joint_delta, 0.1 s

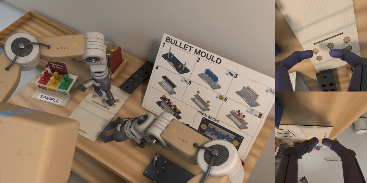R joints 100 8 -113 94 -19 11 0, 374 111 57, -4 74 -67, -100 -6 0, 6, tips 0 -14 145, 0 9 145. L joints 111 12 -119 67 -74 26 38, 487 207 47, 0 0 -100, 29 96 0, 31, tips 0 24 130, 0 -23 130. Torso joints 469. Base. Camera -45 -341 1009, 51 37 -77, 56 -83 -3

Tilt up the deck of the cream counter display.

R500500500500500500500506t500499501i500504502 L463473504414487497592499t500500500i500500500 B500500500
